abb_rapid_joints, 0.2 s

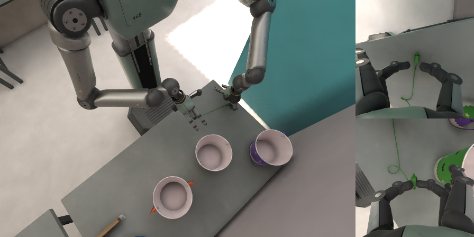R joints 6 23 -42 118 -45 -71 108, 417 -7 128, 41 27 -87, 90 -27 34, 4, tips 0 -12 129, 23 78 145, 0 10 131, -23 78 145. L joints 52 38 -84 85 -71 -26 -62, 456 218 26, -5 1 -100, 97 -24 -5, 18, tips 0 19 129, 23 -101 131, 0 -17 131, -23 -100 131. Torso joints 859. Base. Camera 648 -282 1029, -27 21 -94, 62 78 -1
T_ROB_R: MoveAbsJ [6.1,22.9,-42.4,117.7,-44.7,-71.2,108.2], vmax, fine, tool0;
T_ROB_R: g_MoveTo 4.1;
T_ROB_R: Set_thumb [0.0,-12.0,128.9];
T_ROB_R: Set_index [23.0,77.5,145.0];
T_ROB_R: Set_middle [0.0,9.8,131.2];
T_ROB_R: Set_ring [-23.0,77.6,145.2];
T_ROB_L: MoveAbsJ [52.0,37.5,-83.6,84.8,-71.1,-26.4,-62.3], vmax, fine, tool0;
T_ROB_L: g_MoveTo 17.8;
T_ROB_L: Set_thumb [0.0,18.8,129.1];
T_ROB_L: Set_index [23.0,-101.0,130.6];
T_ROB_L: Set_middle [0.0,-16.7,130.6];
T_ROB_L: Set_ring [-23.0,-100.5,131.1];
Set_torso [859.0];
Set_base [0.0,0.0,0.0];

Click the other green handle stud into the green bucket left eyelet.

T_ROB_R: g_MoveTo 0.0;
T_ROB_R: Set_thumb [0.0,9.9,110.9];
T_ROB_R: Set_index [23.0,78.2,145.2];
T_ROB_R: Set_middle [0.0,-23.3,98.2];
T_ROB_R: Set_ring [-23.0,77.2,145.4];
T_ROB_L: MoveAbsJ [52.0,37.5,-83.6,84.4,-71.0,-26.3,-62.5], vmax, fine, tool0;
T_ROB_L: g_MoveTo 18.2;
T_ROB_L: Set_thumb [0.0,19.1,128.8];
T_ROB_L: Set_index [23.0,-103.5,128.2];
T_ROB_L: Set_middle [0.0,-16.7,130.9];
T_ROB_L: Set_ring [-23.0,-103.4,128.2];
Set_base [0.0,0.1,0.0];
